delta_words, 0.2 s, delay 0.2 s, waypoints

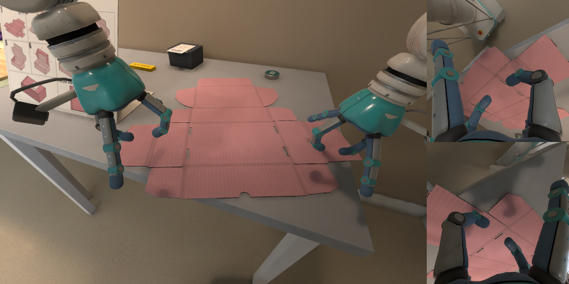R 231 253 237, -25 97 -1, -97 -25 -3, 38, tips 0 -26 111, 95 0 109, 0 25 110, -95 0 109. L -116 198 218, 23 97 1, -97 22 7, 37, tips 0 26 111, 93 0 111, 0 -25 110, -93 0 111. Base. Head 2 44. Camera 1100, 0 69 72, 100 0 0

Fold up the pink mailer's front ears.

R right 0 open 2t500500500i501500500m500502501r499500500 L left 2 down 61 away 13 tipnear 1 ccw 5 open 3t500500500i502500498m500498501r498500498 B500500500 E500499
